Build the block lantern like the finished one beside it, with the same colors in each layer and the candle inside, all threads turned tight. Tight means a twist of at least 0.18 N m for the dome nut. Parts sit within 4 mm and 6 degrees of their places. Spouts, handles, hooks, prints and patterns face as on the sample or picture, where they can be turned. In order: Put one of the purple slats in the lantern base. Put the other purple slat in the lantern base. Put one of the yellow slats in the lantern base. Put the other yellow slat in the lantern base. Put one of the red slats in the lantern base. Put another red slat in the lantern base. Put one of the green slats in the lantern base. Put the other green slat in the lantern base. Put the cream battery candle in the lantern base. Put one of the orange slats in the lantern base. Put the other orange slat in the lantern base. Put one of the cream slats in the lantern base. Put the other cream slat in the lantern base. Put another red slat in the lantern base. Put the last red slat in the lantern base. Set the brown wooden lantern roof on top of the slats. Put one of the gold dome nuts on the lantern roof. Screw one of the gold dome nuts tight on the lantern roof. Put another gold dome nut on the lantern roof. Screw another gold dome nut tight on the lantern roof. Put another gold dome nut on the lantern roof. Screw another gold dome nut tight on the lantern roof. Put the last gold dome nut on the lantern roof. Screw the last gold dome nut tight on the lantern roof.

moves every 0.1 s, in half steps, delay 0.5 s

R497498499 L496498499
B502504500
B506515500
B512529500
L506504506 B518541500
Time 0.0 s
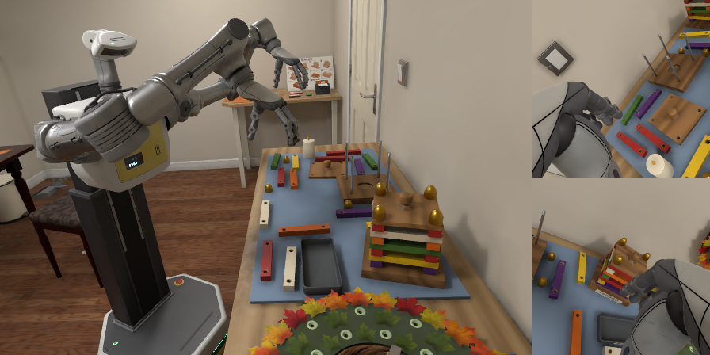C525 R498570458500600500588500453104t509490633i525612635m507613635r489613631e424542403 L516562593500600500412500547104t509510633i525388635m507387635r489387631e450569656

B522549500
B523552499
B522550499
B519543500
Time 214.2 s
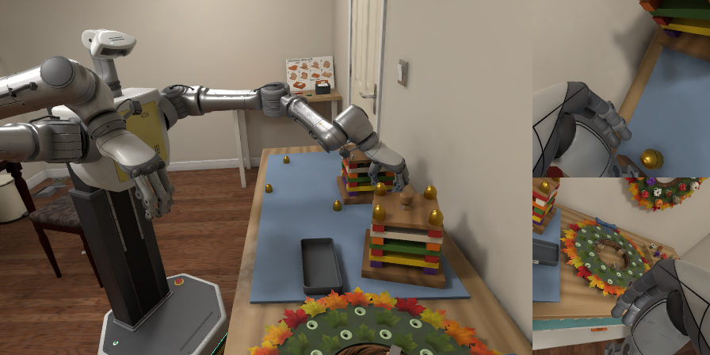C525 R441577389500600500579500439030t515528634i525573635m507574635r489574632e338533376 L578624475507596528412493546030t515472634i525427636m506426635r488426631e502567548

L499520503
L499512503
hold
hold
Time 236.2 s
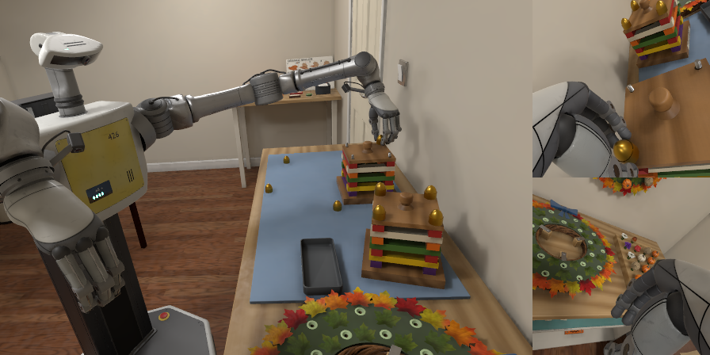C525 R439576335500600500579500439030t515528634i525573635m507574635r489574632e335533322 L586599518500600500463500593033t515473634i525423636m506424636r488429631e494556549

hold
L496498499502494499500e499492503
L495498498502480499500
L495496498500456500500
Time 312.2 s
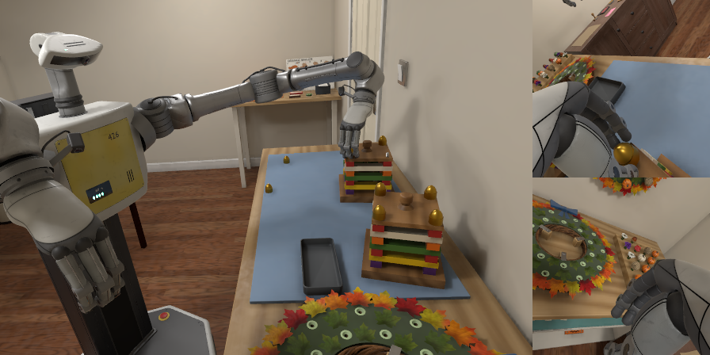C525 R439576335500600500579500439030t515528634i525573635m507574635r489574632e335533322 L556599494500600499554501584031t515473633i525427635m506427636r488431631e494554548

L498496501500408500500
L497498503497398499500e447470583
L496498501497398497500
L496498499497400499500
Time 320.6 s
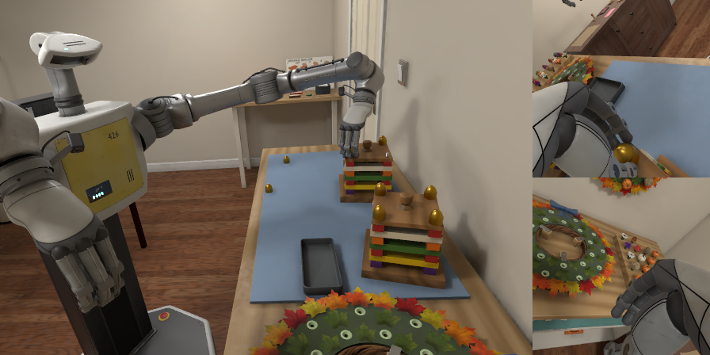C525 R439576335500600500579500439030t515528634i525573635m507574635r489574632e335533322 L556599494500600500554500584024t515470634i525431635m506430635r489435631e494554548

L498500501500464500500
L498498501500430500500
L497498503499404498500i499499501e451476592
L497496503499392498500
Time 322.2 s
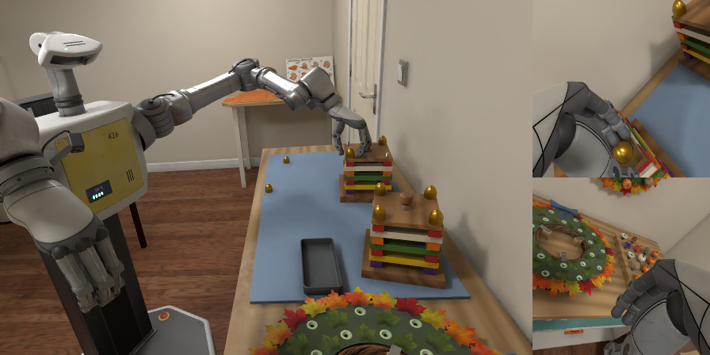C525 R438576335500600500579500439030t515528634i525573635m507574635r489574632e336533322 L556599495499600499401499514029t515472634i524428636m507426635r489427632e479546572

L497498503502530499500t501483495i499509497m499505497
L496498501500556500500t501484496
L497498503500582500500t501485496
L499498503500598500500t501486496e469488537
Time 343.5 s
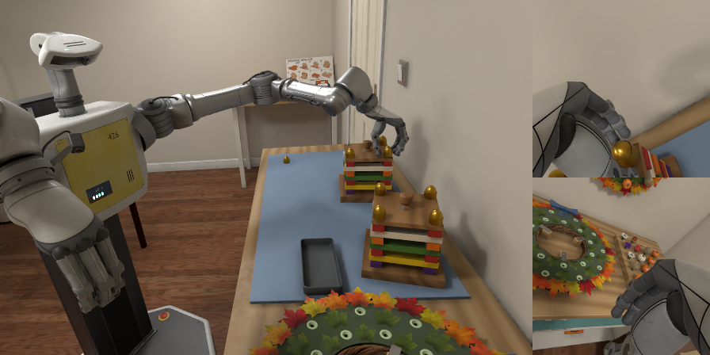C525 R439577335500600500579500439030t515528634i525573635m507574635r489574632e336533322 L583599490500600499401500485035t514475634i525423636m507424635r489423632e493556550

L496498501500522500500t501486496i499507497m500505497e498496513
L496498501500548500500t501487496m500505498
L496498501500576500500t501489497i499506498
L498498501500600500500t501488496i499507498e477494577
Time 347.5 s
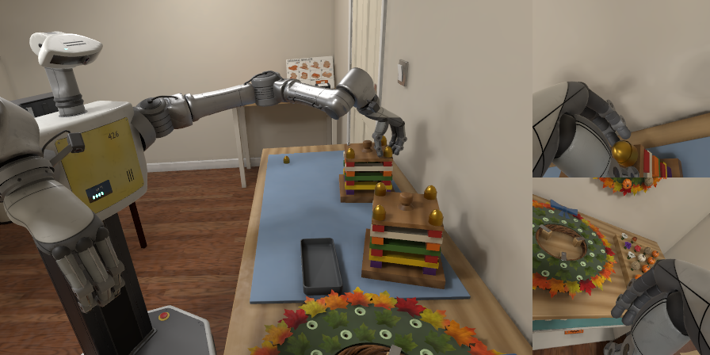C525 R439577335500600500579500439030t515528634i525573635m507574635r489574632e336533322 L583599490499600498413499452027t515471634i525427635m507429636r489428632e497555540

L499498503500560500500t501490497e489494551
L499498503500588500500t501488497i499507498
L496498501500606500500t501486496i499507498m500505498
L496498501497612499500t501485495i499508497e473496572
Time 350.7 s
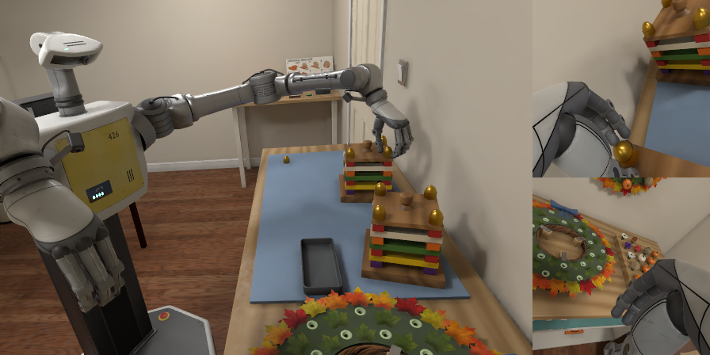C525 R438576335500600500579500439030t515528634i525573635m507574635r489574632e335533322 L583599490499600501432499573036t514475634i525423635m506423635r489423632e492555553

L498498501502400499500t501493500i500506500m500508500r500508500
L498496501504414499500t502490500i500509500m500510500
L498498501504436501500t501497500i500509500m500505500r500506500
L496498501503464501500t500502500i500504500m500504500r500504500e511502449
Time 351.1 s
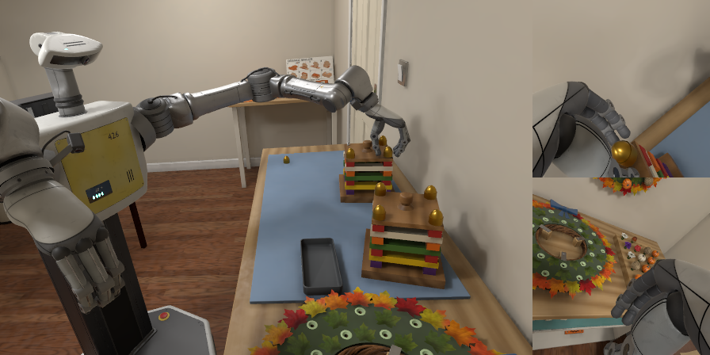C525 R439577335500600500579500439030t515528634i525573635m507574635r489574632e336533322 L583599490499600499400499507036t514475634i525423635m506423635r489423632e492553553

Lt500497499i500499500m500501499r500505500
L496498501500516500500t501490498i499503499m500503499
L496498501500542500500t501484496i499507498m500505498
L499498503500572500500t501484495i499509497m500506498
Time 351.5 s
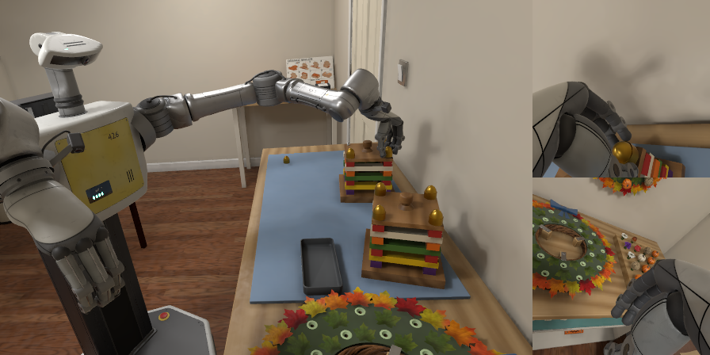C525 R439577335500600500579500439030t515528634i525573635m507574635r489574632e336533322 L583599490500600499420499440023t515469634i525429635m506431635r489430632e497554538

L501498502500596500500t501484496i499510497m500507498r500501500e474494580
L498498501500608500500t501484496
L498496501498612501500t501484495
L498498501498610501500t501484495
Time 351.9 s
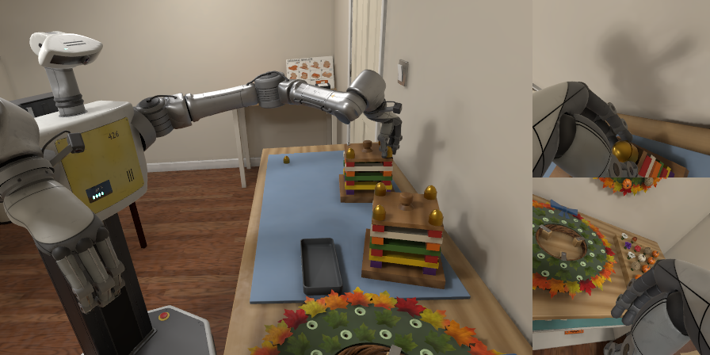C525 R439577335500600500579500439030t515528634i525573635m507574635r489574632e335532322 L583599490500600500424500435020t516467634i525431635m506432636r489436632e497554537

L497498499497604499500t501485495
L497496499497600499500t501485495
L499496498498598501500t501484495
L499496498498594501500t501484495
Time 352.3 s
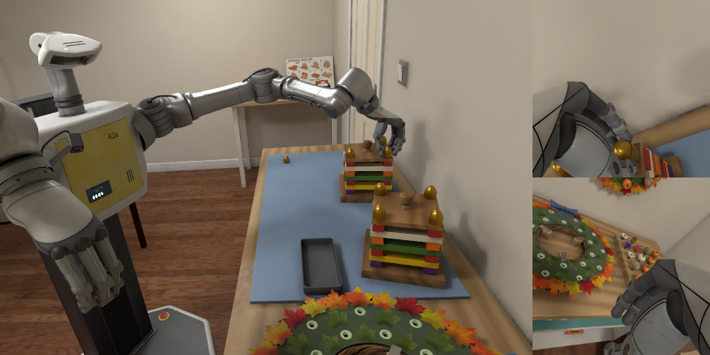C525 R438576335500600500579500439030t515528634i525573635m507574635r489574632e335533322 L583599490499600501400500490018t516466634i525431635m506433636r489437632e493553550

L497496499498586501500t501484495
L497496499500570500500t500490497i499505498m500503498
L495496498500544500500t500498500i500501500m500501500
L495496498500522500500t500501500i500499500m500499500r500499500
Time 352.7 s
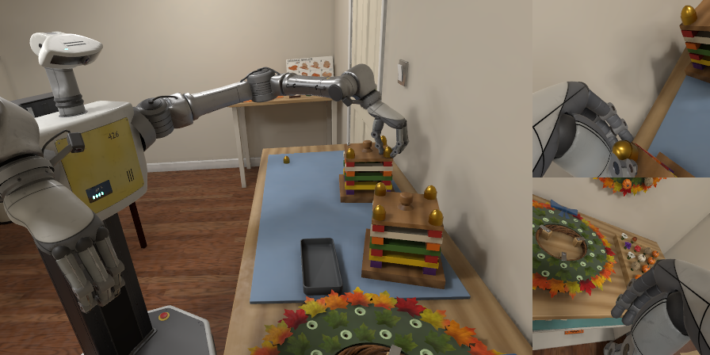C525 R439576335500600500579500439030t515528634i525573635m507574635r489574632e336533322 L583599490500600501423499563018t516467634i525432635m506433636r489437632e491554555

hold
Li500498500m500498500r500498500
Lt500499499i500498500m500498500r500498500
Lt500502499i500496500m500495500r500496500
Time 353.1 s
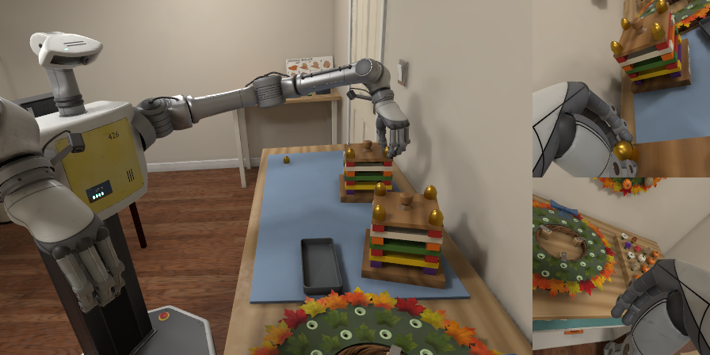C525 R439576335500600500579500439030t515528634i525573635m507574635r489574632e336533322 L584599490500600500474500597019t516467634i525432635m506434635r489437632e497557540

Lt499506499i500493500m500491500r500490500
Lt499506500r500490500
L494498502t499503500i500497500r500492500
L494498502502498499500
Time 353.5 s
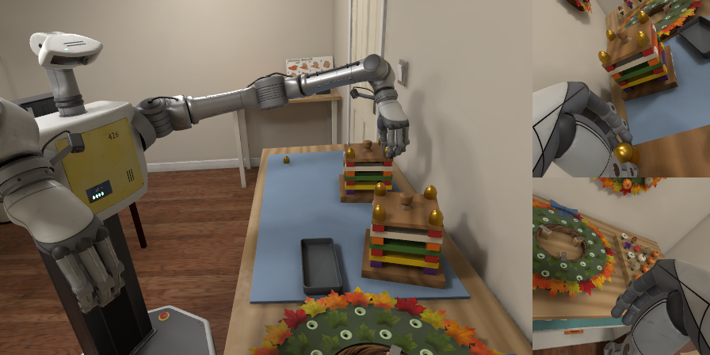C525 R438576335500600500579500439030t515528634i525573635m507574635r489574632e335533322 L583599490500600499484501599023t515470634i525431635m506433636r489436632e498557534

L496500501502488499500t500499500e493498517
L497498503500472500500
L498496505500442500500
L497498503500414500500
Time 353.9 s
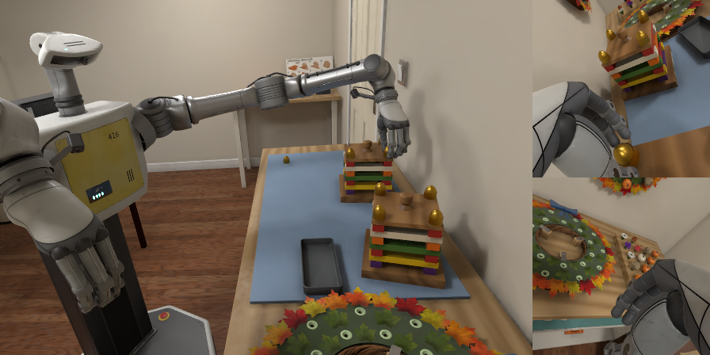C525 R438576335500600500579500439030t515528634i525573635m507574635r489574632e335533322 L583599490500600499484500599035t514475634i525424635m506424636r489427632e498557534

L496498499497402499500e467480574
L495498498497402497500
L497498497499402498500
L499500498499402498500
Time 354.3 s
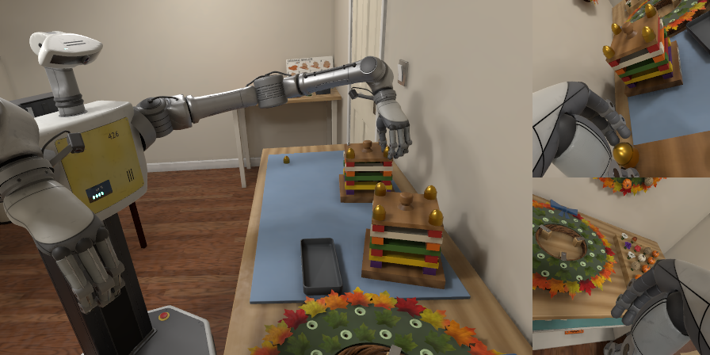C525 R439577335500600500579500439030t515528634i525573635m507574635r489574632e335532322 L584599490500600501468499595036t514475634i525424635m506423636r489423632e495556545

L500500500499400498500
L498498501501398497500m501502499r500502500e523498445
L498496501502398499500t501497500i500504500m501505499r500505500
L497494499502400499500t501493500i500507500m500508500r500508500
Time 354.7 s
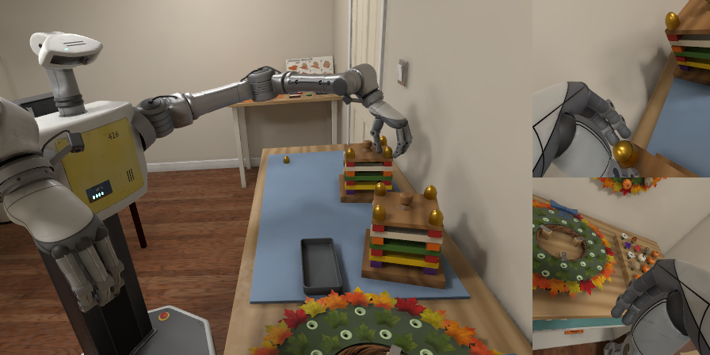C525 R438576335500600500579500439030t515528634i525573635m507574635r489574632e336533322 L583599490499600500414499551036t514475634i525424635m506423636r489423632e490552556

L498496501502414499500t501491500i500510500m500510500
L498496501504434499500t501492500i500504500m500504500r500506500e519502423
L496498501503462501500t500498501i500504500m500499500
Lt500497499i499502499m500502499r500505500
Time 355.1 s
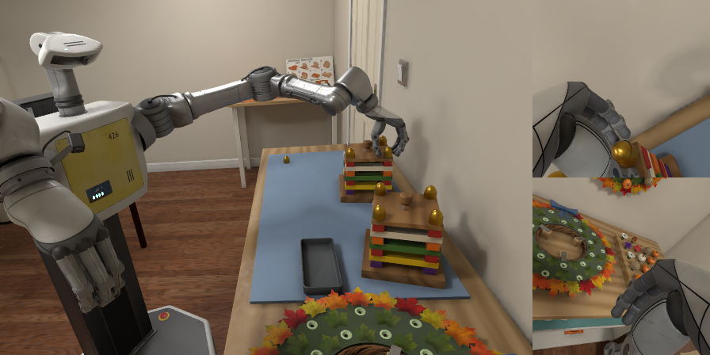C525 R439576335500600500579500439030t515528634i525573635m507574635r489574632e336533322 L583599490500600499402499479035t514475634i525424635m507424635r489424632e494551547

L497498503503516501500t500492497i499506498m500506498
L497498503502542499500t501487495i498509497m500507497
L496498501500572500500t501486496
L498496501498598501500t501487496
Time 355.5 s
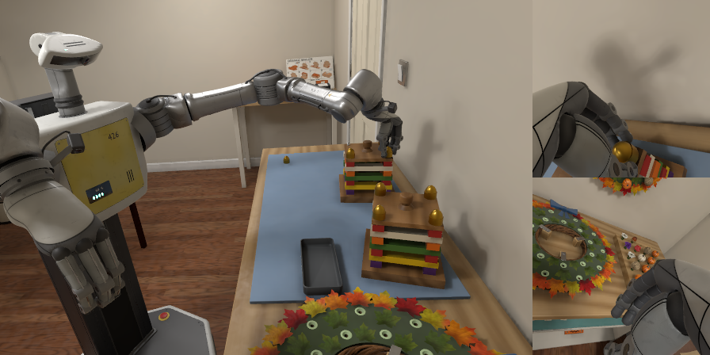C525 R439577335500600500579500439030t515528634i525573635m507574635r489574632e336533322 L583599490500600499426500433021t515468634i525432635m507431636r489432632e497552535

L498496501498610501500t500487496e471498579
L496496501497614499500t500487496
L498496501499608498500t500487496
L498496501499602498500t500488496
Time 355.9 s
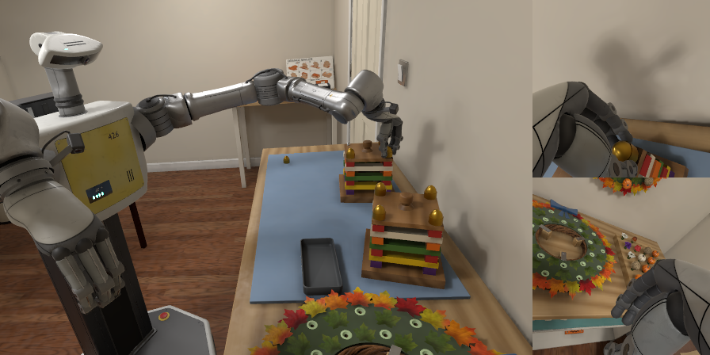C525 R439577335500600500579500439030t515528634i525573635m507574635r489574632e335533322 L583599490500600500421500439019t516467633i525432635m507431635r489437632e497552537

L498496501498600501500t500487496
L498496501498598501500t500487496
L499494498498594501500t500487496
L499494498498588501500t500487496
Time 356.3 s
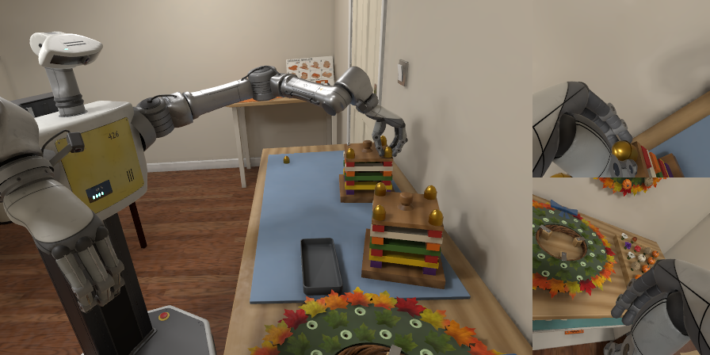C525 R438576335500600500579500439030t515528634i525573635m507574635r489574632e335533322 L583599490499600500401499511019t516466633i524432635m507431635r489437632e491551553

L497496499497572499500t500491497i500505498m500503499
L496496499499546498500t500497500i500501500m500501500
L496496499500524500500t500499500i500499500m500499500
Lt500499500i499499500m500499500r500499500
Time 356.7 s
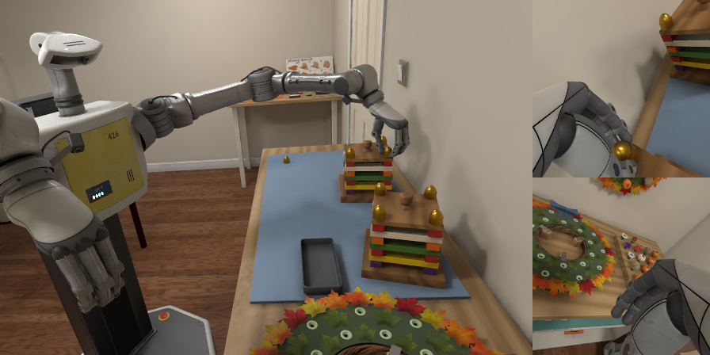C525 R438576335500600500579500439030t515528634i525573635m507574635r489574632e335533322 L583599490500600501441499581019t516467633i524432635m507431635r489437632e493555549

Lt500500499i500499500m500498500r500498500
Lt500500499i500498500r500498500
Lt500502499i500496500m500496500r500496500
Lt499505500i500493500m500495500r500492500
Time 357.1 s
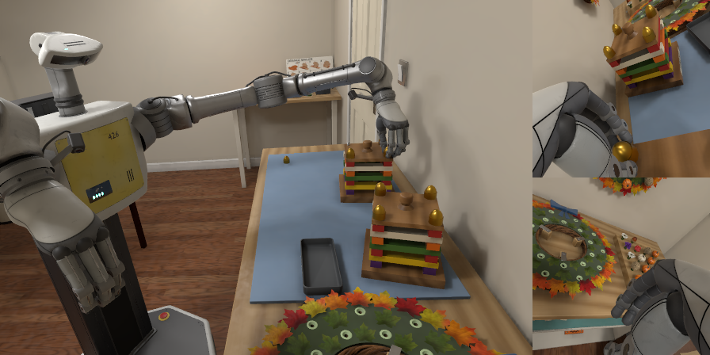C525 R439577335500600500579500439030t515528634i525573635m507574635r489574632e336533322 L583599490501600500480500598020t516468634i525433635m507432635r489437632e497556538

Lt499506500m500495500r500490500
L496498501500496500500t499504501r500491500
L496498501500484500500t500501501
L496498501500466500500
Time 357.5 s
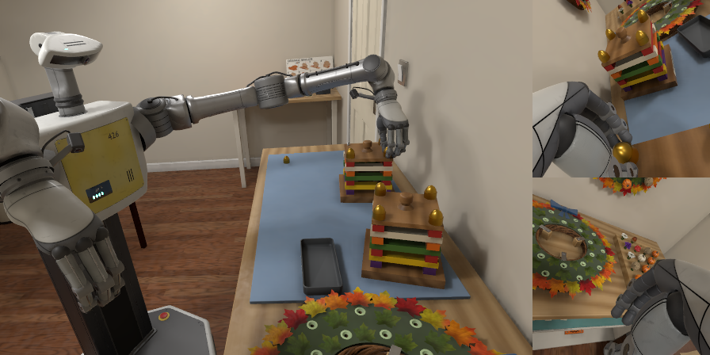C525 R439576335500600500579500439030t515528634i525573635m507574635r489574632e335533322 L583599490500600500484500599025t515470633i525430635m507429635r489435632e498556535

L496496501500436500500
L497498503500412500500
L496498499499402498500
L495498498499398498500
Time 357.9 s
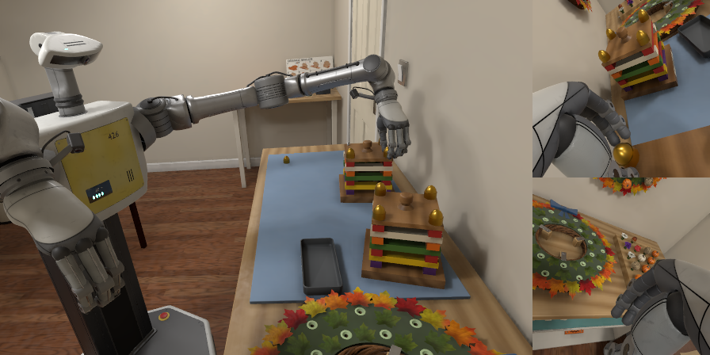C525 R439577335500600500579500439030t515528634i525573635m507574635r489574632e335533322 L583599490500600500482500598036t514476633i525424635m507424635r489425632e498556535

L497498497499398498500
L499498498499398498500
L499498498499400498500
L498498501501398497500t500497500i500501500m500502500r500503500
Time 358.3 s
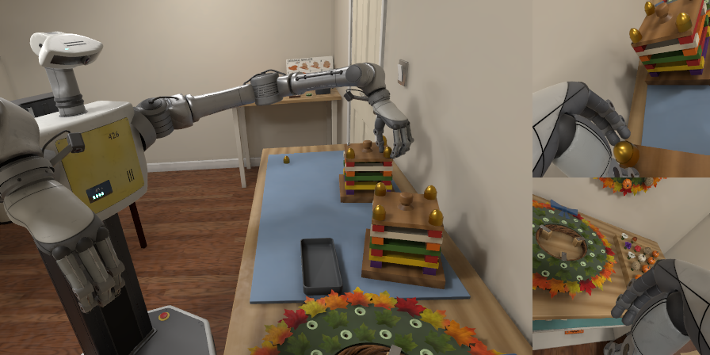C525 R438576335500600500579500439030t515528634i525573635m507574635r489574632e335533322 L583599490499600501435499576036t514475634i525424635m507423635r489422632e492554554

L498498501501398497500t501494500i500504500m500505500r500507500e529500421
L497496499502402499500t501491500i500508500m500508500r500509500
L497496499502420499500t501495500i500510500m500505500
L498498501502444499500t500499500i500504500m500505500r500506500
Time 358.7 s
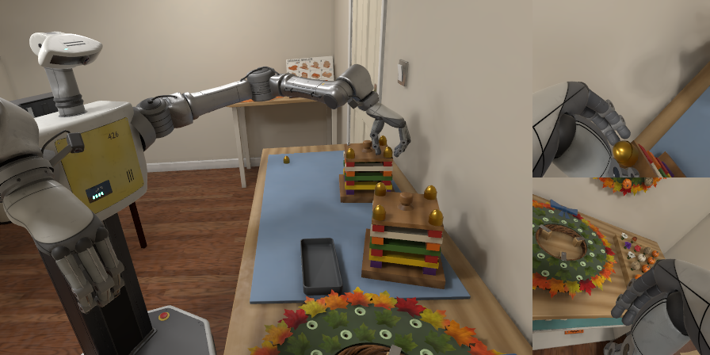C525 R438576335500600500579500439030t515528634i525573635m507574635r489574632e336533322 L583599490499600500402499520036t514475634i525424635m507423635r489422632e491553554

L497498503503470501500t500498499i500499500m499500500
L497498503503496501500t501491497i500501499m500501499
L496498501502524499500t501485496i499506498m500503498
L497498503500550500500t501483495i499509497m500505498
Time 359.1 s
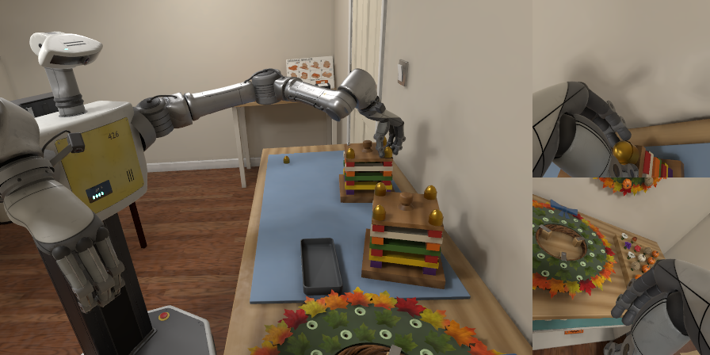C525 R439576335500600500579500439030t515528634i525573635m507574635r489574632e336533322 L583599490500600499414499449025t515470634i525428635m507428635r489429632e496553541

L499498503500580500500t501485496e479494571
L499498503500602500500t501485496
L499498503498612501500t501485495m500505498r500501500
L499498503498612501500t501485495
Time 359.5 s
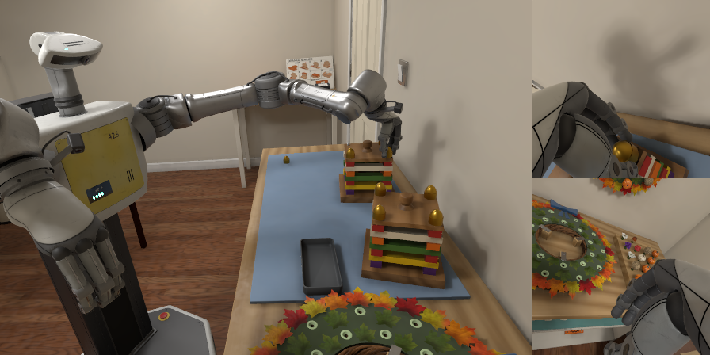C525 R439577335500600500579500439030t515528634i525573635m507574635r489574632e335533322 L583599490500600500429500429021t516468634i525431635m506430635r489435632e498554533

L498496501497610499500t501485495
L500496500497604499500t501485496e496500508
L500496500497602499500t501485496
L500496500497600499500t501485496
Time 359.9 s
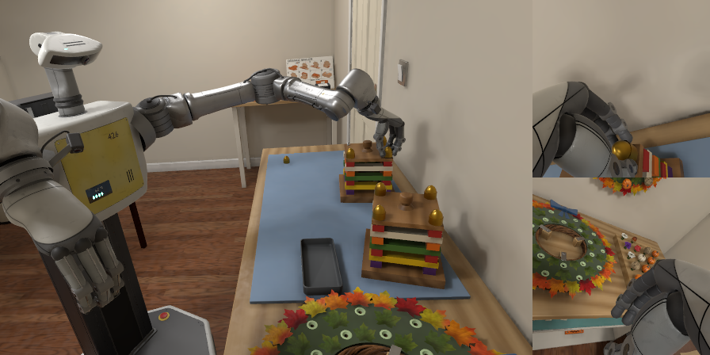C525 R438576335500600500579500439030t515528634i525573635m507574635r489574632e335533322 L583599490500600501403500476019t516466634i525432635m506431635r489435632e494553547

L500496500498592501500t501485495i499507498
L499496498498582501500t501485495
L499496496497562499500t500493498i499503499m500502499
L497496497497538499500t500500501i499500500m500499500
